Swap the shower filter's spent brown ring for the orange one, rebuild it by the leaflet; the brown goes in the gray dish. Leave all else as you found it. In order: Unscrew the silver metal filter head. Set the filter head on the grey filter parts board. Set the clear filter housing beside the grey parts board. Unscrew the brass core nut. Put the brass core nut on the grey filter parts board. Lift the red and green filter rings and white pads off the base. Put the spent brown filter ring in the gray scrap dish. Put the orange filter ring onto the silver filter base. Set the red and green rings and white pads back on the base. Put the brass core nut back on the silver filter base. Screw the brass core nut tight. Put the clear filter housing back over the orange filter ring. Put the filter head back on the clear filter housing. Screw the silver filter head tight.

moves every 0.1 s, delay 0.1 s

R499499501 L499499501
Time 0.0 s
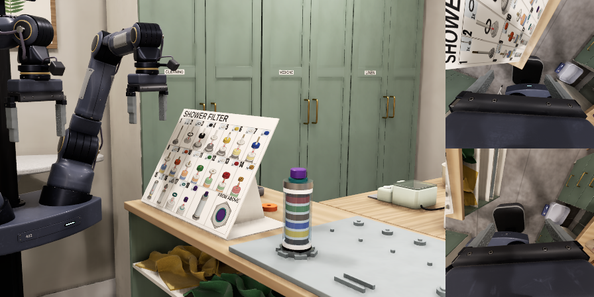C508 R398535525500600500445500416110e321479541 L449532594500600500445500416110e406478660

R499497501 L499497501
R499492501e500492500 L499492501e500492500
R499484500e500483500 L499484500e500483500
R499477500e500478500 L499477501e500478499
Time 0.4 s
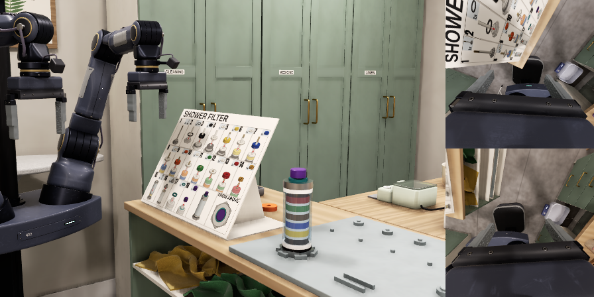C508 R398531525500600500445500416110e321475541 L449528594500600500445500416110e406474660

R499473501e501479500 L499473501e500479499
R499473501e501479500 L499473501e501479499
R499477501e501479499 L499477500e501479499
R499481501e501479499 L500481501e500479499
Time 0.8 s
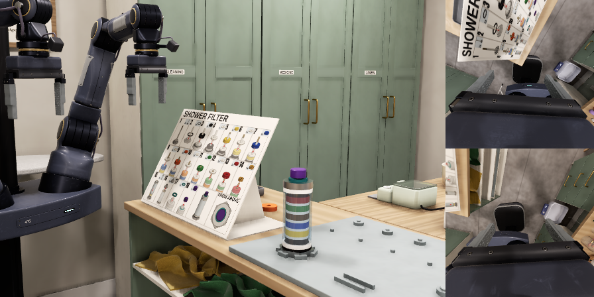C508 R398520525500600500445500416110e321466541 L449517594500600500445500417110e406465660

R499480500e501479500 L500480501e500479500
R500478501e501479500 L499478501e500479500
R499478501e501479500 L499478501e500479500
R499479501e500480500 L499480501e500479500
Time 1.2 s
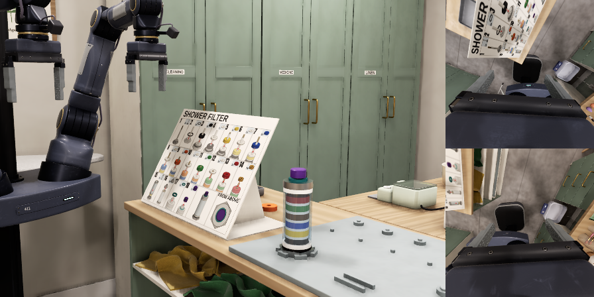C508 R398512525500600500445500416110e322457541 L449509595500600500445500416110e406456660

R499482500e500479500 L499482500e501479500
R499490500e500484499 L499489500e501483500
R499496501
R499499501
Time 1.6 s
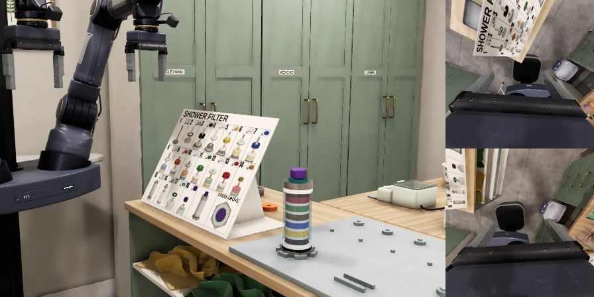C508 R398507525500600500445500416110e321451540 L449504594500600500445500417110e407449660

hold
hold
hold
B502498502
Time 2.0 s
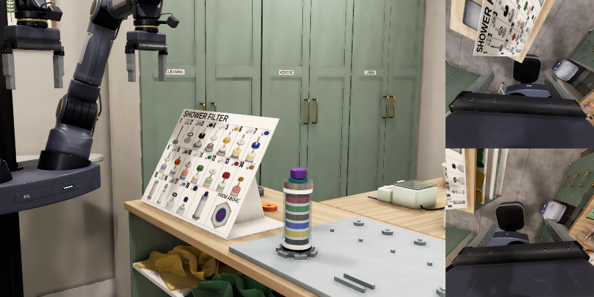C508 R398507525500600500445500416110e321451541 L449504594500600500445500416110e407450660

B508490507
B517478515
L499500497 B525467522
B532459527
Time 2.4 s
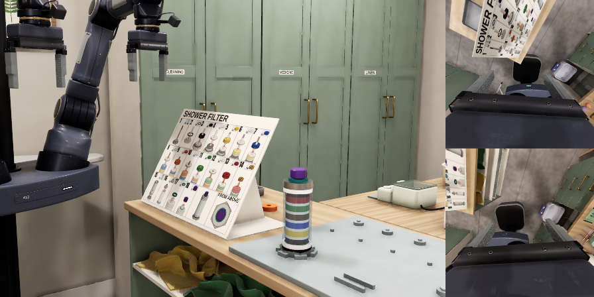C508 R403507518500600499449499414110e326451529 L451504589500600500449500414110e406450652

B536456530
B538453533
B536456532
B531462527
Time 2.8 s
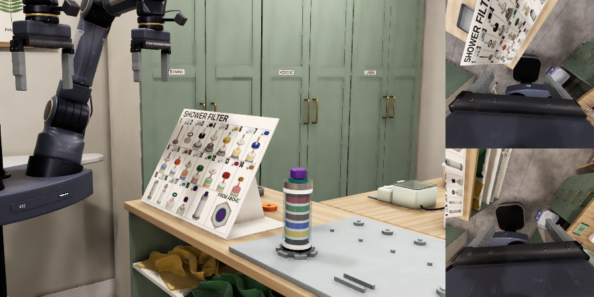C508 R415507499500600500457500410110e337451504 L456504574500600500457500410110e405450634

B523471520
B514481512
B506492505
B505496503
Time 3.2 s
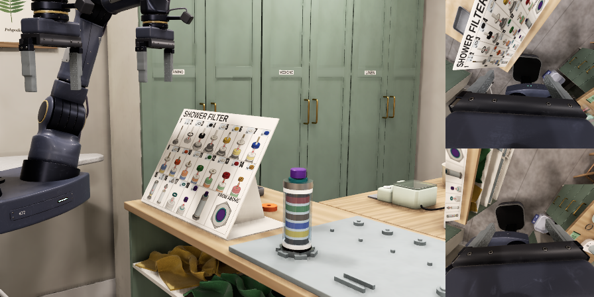C508 R421507491500600500461500408110e342451493 L459504567500600500460500408110e405450626

B510492506
B516486510
B522480513
B529475517
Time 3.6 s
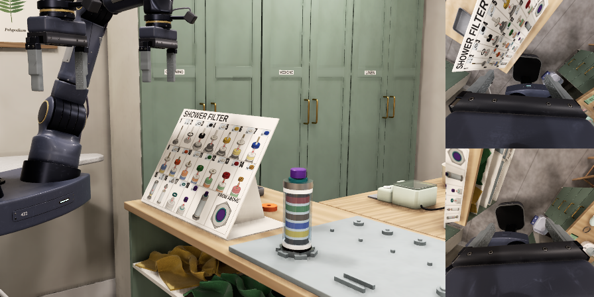C508 R427507486500600500463499407110e349451485 L463504564500600500463500407110e408450619

B534471520
B540466524
B543463526
B547461528
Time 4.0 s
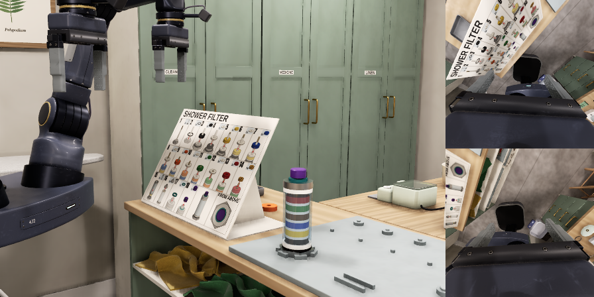C508 R442507472500600500469500405110e364451466 L473504552500600500469500405110e415450604

B551458530
B553456531
B555454533
B555455533
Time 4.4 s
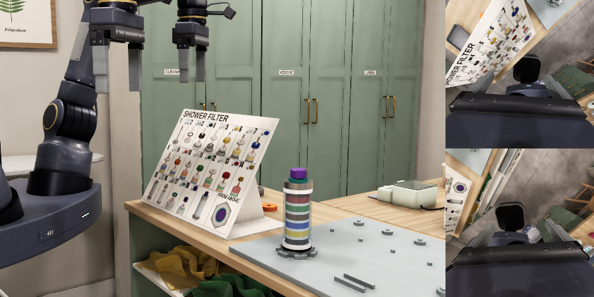C508 R465507455500600500478500402110e388451443 L488504538500600500478500402110e425450585

B556454533
B554454532
B552456531
B550458530
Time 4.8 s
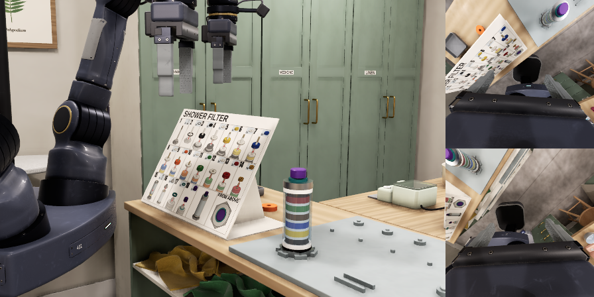C508 R490507440500600500488500401110e415451420 L505504525500600500488500401110e438450565

B548460528
B544463526
B539467523
B533472520
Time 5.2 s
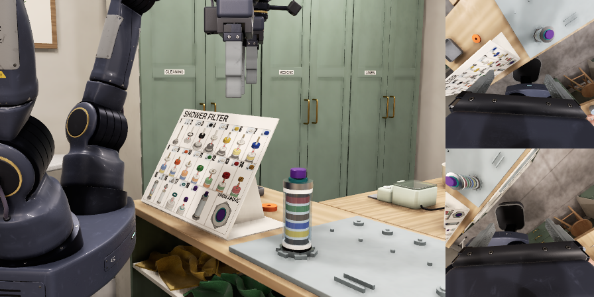C508 R512507430500600500496500400110e438451404 L520504515500600500495500400110e450450551

B527477517
B522481514
B517485510
B510491506
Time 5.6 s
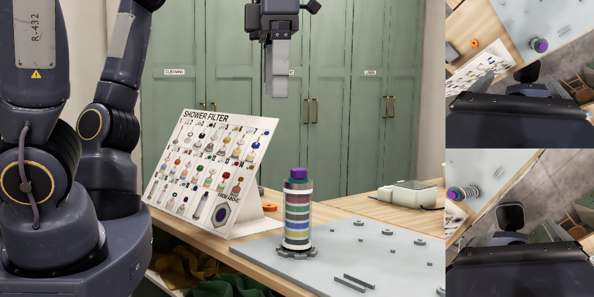C508 R523507425500600500500500400110e450451396 L528504511500600500500500400110e456450543

hold
hold
hold
hold
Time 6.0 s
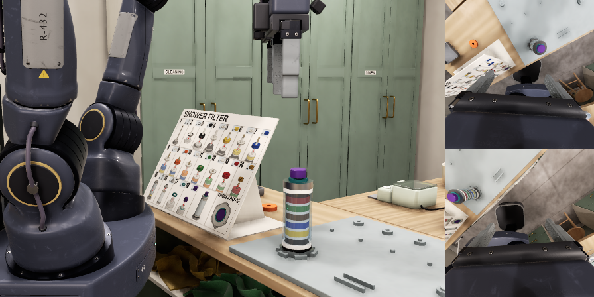C508 R524507425500600500500500400110e452451396 L528504511500600500500500400110e457450543

hold
hold
hold
R502505514500512500500 L489502510500496500460
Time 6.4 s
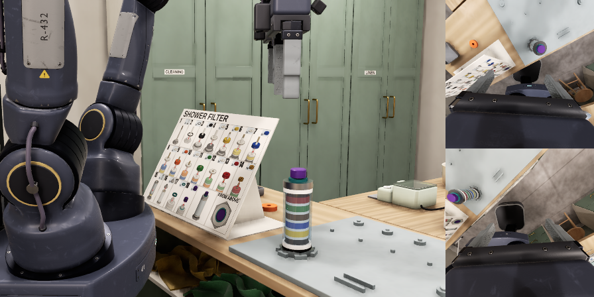C508 R525507425500600500500500400110e452451396 L529504511500600500500500400110e457450543

R506512529500525500500 L480504520500491500460
R508517541500534500500 L472506528500487500460
R509519547500540500479 L468507532500485500460
R510520548500542500500 L466508534500484500469
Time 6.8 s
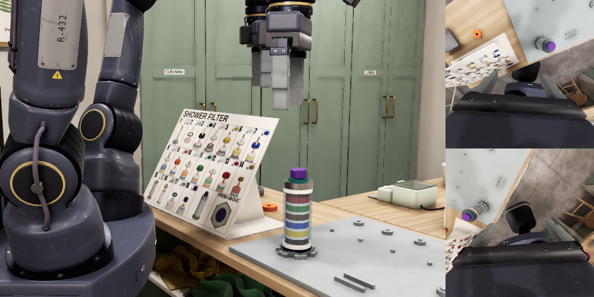C508 R528514441500600499455499411110e461452400 L518507521500600500517500402079e445450550

R510520547500541500500 L466507533500484500500
R510520546501541499500 L467507532500484500500
R510520546501542499500 L467507532500485500500
R510520548501543500500 L466507533500485500500
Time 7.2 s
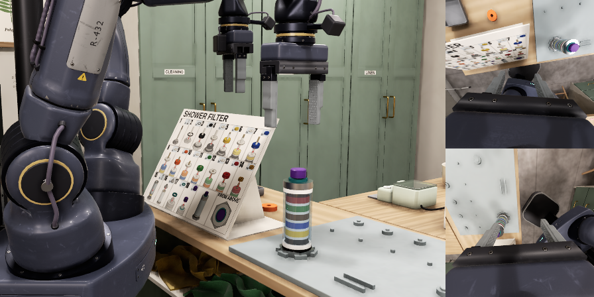C508 R533523461500600500412500453089e473453412 L504510535501600500540499408062e428453557

R511520547500542500500 L467507532500485501500
R511522546500541499500 L472506527500487501500
R510526544500542499500 L478505521501490500500
R508532536500542499500 L487502511501494500500
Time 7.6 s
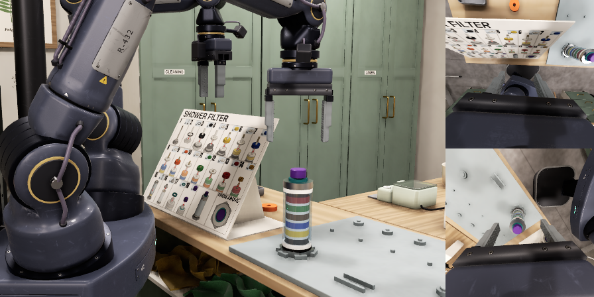C508 R537532481500600499401500512089e482457429 L493513547500600500556499417062e415457559

R506539528501541499500
R503539516501534499500
R501535507501525500500e503507520
R499527501501514500500e499504518
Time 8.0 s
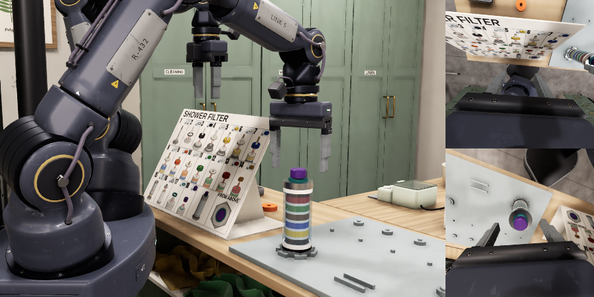C508 R539549490500600500419500559089e485462441 L492513548500600500558500419062e414457559

R499518499e497502514
R499508499
hold
hold
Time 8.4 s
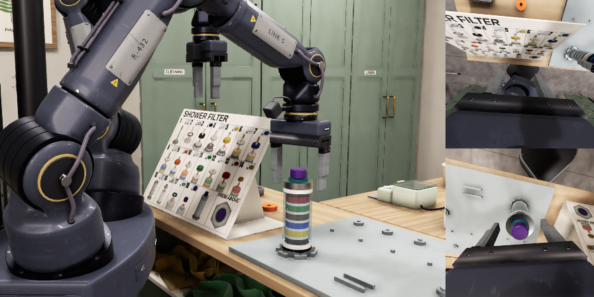C508 R539554490500600500422500562089e485462444 L492513548500600500558500419062e414457559

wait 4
R498499498 L498499498
hold
hold
hold
R498499498500500500480
R498498498499500500460e496498504
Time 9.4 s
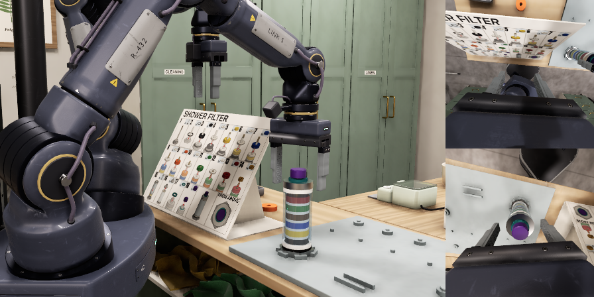C508 R539554490500600500422500562089e484462444 L491513548500600500558500419062e414458559

R498498499500500500460
R498499500500500500460 L498499499
R499499499500500500460
R499499499500500500460
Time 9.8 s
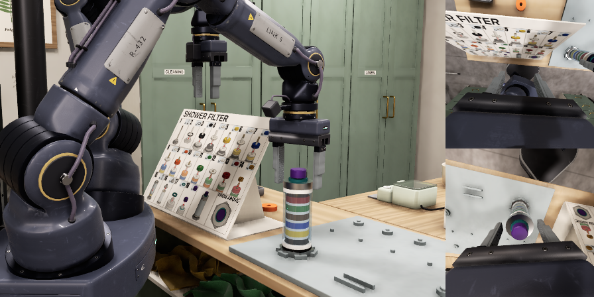C508 R539553490500600500422500562061e484462445 L491513548500600500558500419062e414457559

R499499499500500499460
R499499499500500499490
R499499499500500500490
R499499499500500500490
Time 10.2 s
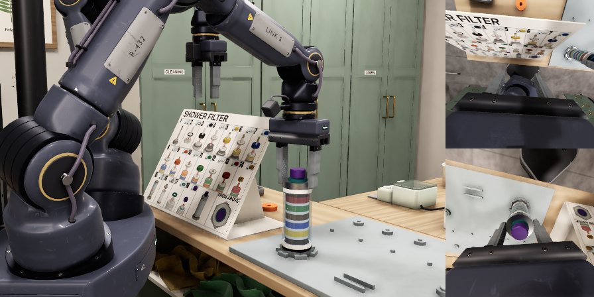C508 R539553490500600500422500562057e484462445 L491513548500600500558500419062e414457559

R499499499 L499499499
hold
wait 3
R499499499500476499500
R499499499500452499500
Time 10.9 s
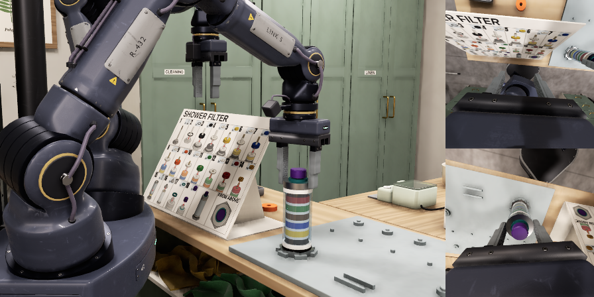C508 R539553490500600500420500559057e484462444 L491513548500600500558500419062e414457559

R499499499500442500500
R499499499500442500500
R499499499500442500500
R498499499501441500500
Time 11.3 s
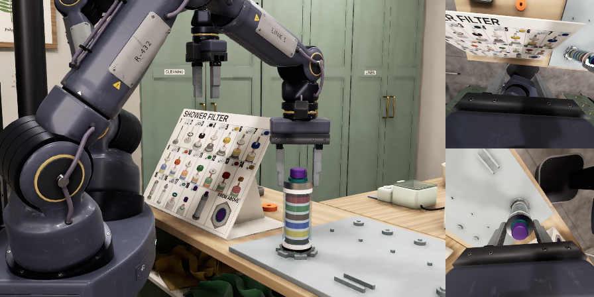C508 R539553490500600499402500480057e488463439 L491513548500600500558500419062e414457559

R498499499501442500500
R498499499500442500500e512507485
R498500499500442501500
R498500499500442501500
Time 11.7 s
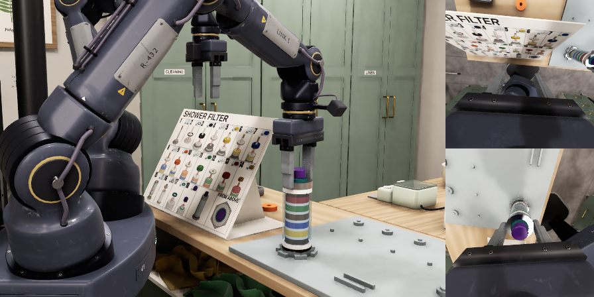C508 R539553490501600499452500412057e493466433 L491513548500600500558500419062e414457559

R498500499500442501500
R498500499500441501500
R498500498500441501500
R498500498500442501500
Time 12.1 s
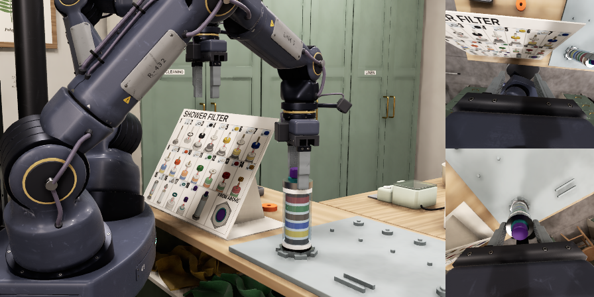C508 R539553490501600500535499406057e497469428 L491513548500600500558500419062e413457559

R498500498500442501500e512512488
R498500498500441501500
R498500498500442501500
R498500498500443501500
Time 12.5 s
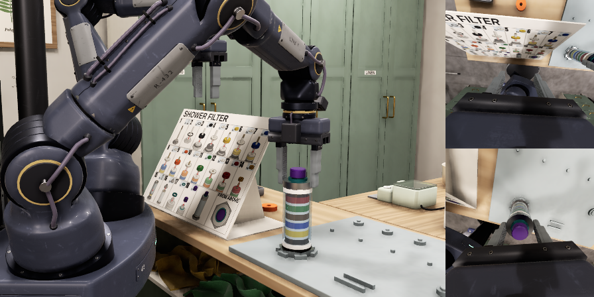C508 R539553490501600500594499465057e501473424 L491513548500600500558500419062e414458559

R498500498499441500500
R498500498499441500500e511513492
R498500498499442501500
R498500498500441501500
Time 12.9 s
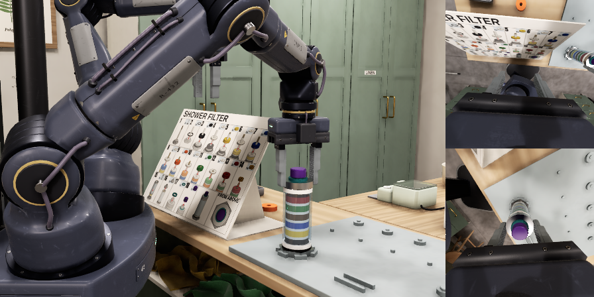C508 R539553490501600500587499549057e505478421 L491513548500600500558500419062e413458559

R498500498500442501500
R498500498499441501500
R499500498499441501500e510515495
R499500498499442500500
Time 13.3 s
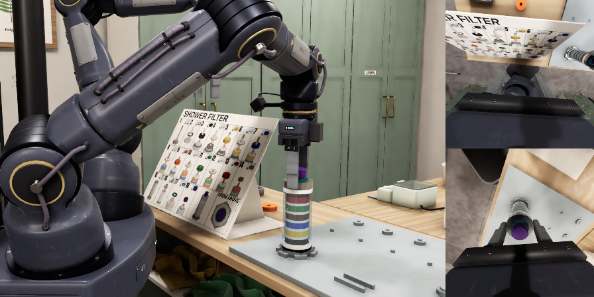C508 R539553490501600500520500598057e509483418 L491513548500600500558500419062e413458559

R499499498500441500500
R499500498500441500500e509515496
R499500498500442500500
R499500498500445500514
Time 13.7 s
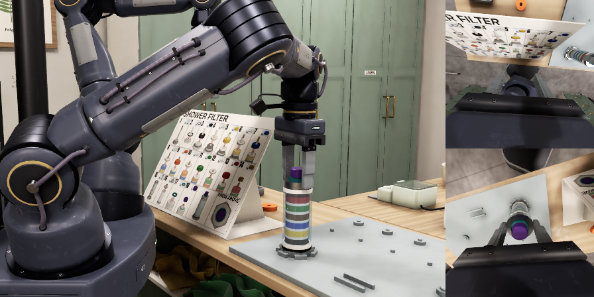C508 R539553490500600500439500579057e512489416 L491513548500600500558500419062e413457559

R499500499500465500513
hold
hold
hold
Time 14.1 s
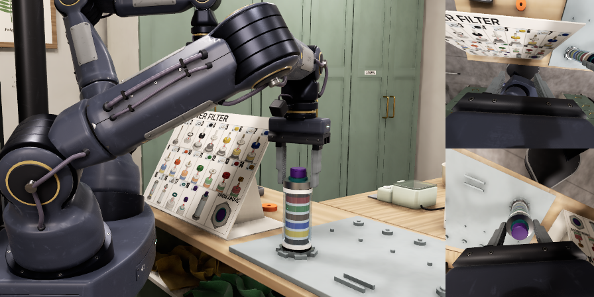C508 R539553490500600500412500547059e513490416 L491513548500600500558500419062e414457559

R498499499500500500500
R498499499500504500500
R499499500500524500500
R499499500500546500500e496493503
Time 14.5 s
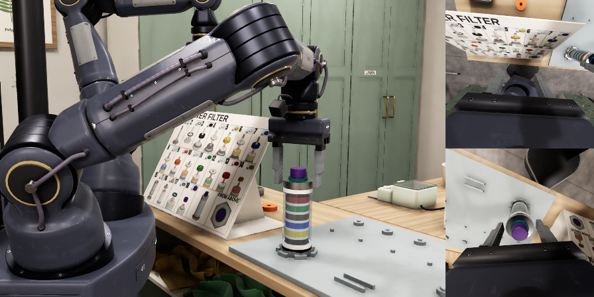C508 R539553490500600500415500553070e513489416 L491513548500600500558500419062e414457559

R499499499500557500500
R499499499500559500500
R499499499500559500500
R499499499500560500500e493488505
